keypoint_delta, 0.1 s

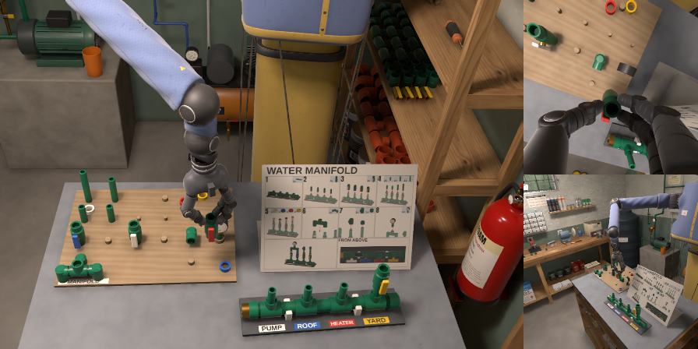R -80 1086 1013, 6 100 3, 92 -6 38, 20, tips 0 -22 177, 15 20 178, -15 21 178. Base. Camera 2092, 3 68 73, 100 -5 0

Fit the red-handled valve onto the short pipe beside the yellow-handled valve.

R547492479514498504487500493t500503499i500498499m500497499 B500500500
